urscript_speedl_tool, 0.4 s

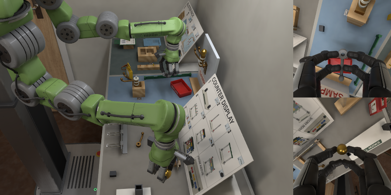R 51 698 399, 0 100 0, -53 0 -85, 21, tips 18 -18 146, 18 19 146, -18 6 142, -18 -6 142. L 109 766 979, -9 99 -12, -40 7 92, 17, tips 18 17 130, 18 -15 130, -18 -9 129, -18 9 129. Base. Camera 887, 0 69 73, 100 0 0

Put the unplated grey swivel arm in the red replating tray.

speedl(in_tool([-0.001, 0.000, -0.001, 0.00, 0.00, 0.00]), a=5) # right
rq_move(243) # right
set_thumb([0.000, 0.000, 0.000]) # right
set_index([0.000, 0.000, 0.000]) # right
set_middle([0.000, 0.000, 0.000]) # right
set_ring([0.000, 0.000, 0.000]) # right
speedl(in_tool([-0.104, -0.010, 0.059, 0.37, -0.28, -2.01]), a=5) # left
rq_move(251) # left
set_thumb([0.000, -0.002, -0.003]) # left
set_index([0.000, 0.000, 0.000]) # left
set_middle([0.000, 0.000, 0.000]) # left
set_ring([0.000, 0.000, 0.000]) # left
set_base([0.000, 0.000, 0.000])
